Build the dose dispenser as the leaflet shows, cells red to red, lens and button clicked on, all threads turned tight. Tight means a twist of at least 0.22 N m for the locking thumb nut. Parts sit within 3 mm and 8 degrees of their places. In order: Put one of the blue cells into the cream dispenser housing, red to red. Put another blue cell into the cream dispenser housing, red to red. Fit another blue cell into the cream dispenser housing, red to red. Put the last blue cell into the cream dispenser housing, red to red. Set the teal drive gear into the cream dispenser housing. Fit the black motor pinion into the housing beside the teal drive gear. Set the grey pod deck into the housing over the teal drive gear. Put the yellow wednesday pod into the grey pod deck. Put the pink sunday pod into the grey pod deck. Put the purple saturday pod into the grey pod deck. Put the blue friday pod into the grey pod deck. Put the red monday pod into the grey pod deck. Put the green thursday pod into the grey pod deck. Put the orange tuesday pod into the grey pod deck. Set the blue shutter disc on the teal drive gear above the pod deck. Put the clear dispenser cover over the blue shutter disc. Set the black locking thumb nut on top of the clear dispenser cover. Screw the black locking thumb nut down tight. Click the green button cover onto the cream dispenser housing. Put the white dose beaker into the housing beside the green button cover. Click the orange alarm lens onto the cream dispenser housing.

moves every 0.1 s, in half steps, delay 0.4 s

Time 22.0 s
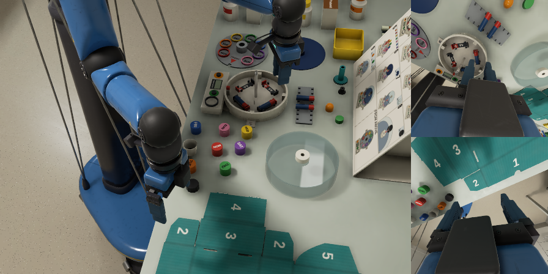C548 R468747423500600500455500410094e430706491 L539750520497600504519505402025e490702579

L508562500495526497500
L500548500497518497500
L498528500
L500508500500502500500
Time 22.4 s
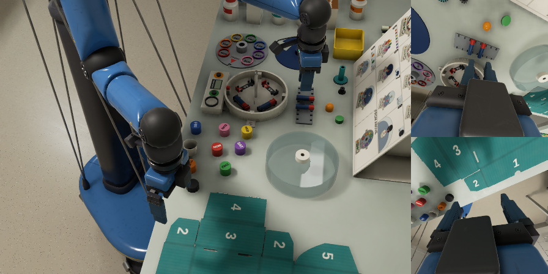C548 R468747423500600500455500410094e430706491 L552761520499600501493501400025e497699576

L500500500
hold
hold
hold
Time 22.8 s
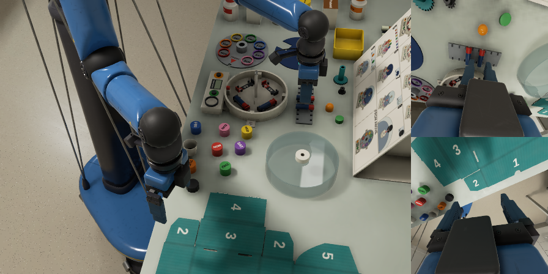C548 R468747423500600500455500410094e430706491 L552768520500600500485500401025e497699577

L498498500
hold
L498500500
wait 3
L501520498
L501540496
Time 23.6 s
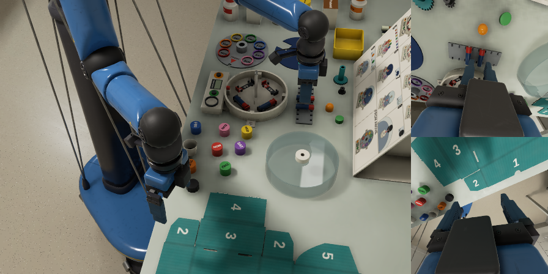C548 R468747423500600500455500410094e430706491 L552768520500600500485500401025e496699577

L501542496
L501534498
L500520500
hold
hold
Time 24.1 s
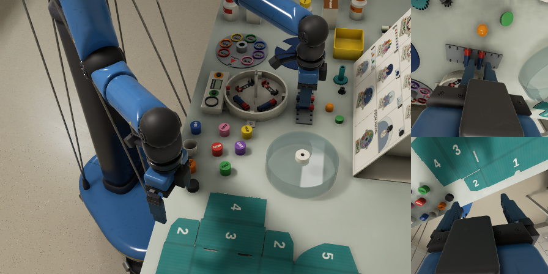C548 R468747423500600500455500410094e430706491 L552773519500600501485500401025e498698575

L500500500500500498485
L500500500
hold
hold
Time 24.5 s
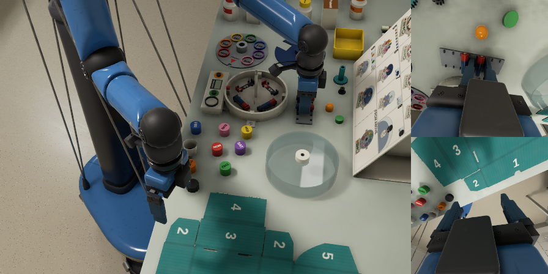C548 R468747423500600500455500410094e430706491 L552777519500600500485500401025e498697575

hold
hold
hold
L500498500500500500496
